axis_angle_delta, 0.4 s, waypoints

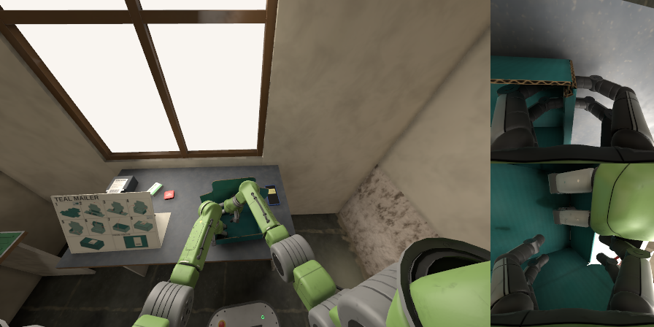R 531 44 76, 4 53 -85, -4 85 53, 82, tips 18 -50 147, 18 49 146, -18 49 147, -18 -49 147. L 463 96 9, 1 6 -100, -3 100 6, 8, tips 18 7 125, 18 -17 125, -18 -18 126, -18 4 127. Base. Camera 112 -11 865, 70 -10 -70, -14 -99 0

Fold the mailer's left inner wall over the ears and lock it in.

right position: 0.1 -0.6 -1.7; rotation: -0.01 0.06 -1.00 1.2; gripper: 8.3; thumb: 0.0 0.0 0.0; index: 0.0 0.0 0.0; middle: 0.0 0.0 0.0; ring: 0.0 0.0 0.0
left position: -0.2 0.0 -0.6; rotation: 0.38 0.85 -0.36 0.7; gripper: 0.0; thumb: 0.0 -0.1 -0.1; index: 0.0 0.8 -0.3; middle: 0.0 0.9 -0.4; ring: 0.0 -1.6 -0.9
base: 0.0 0.0 0.0
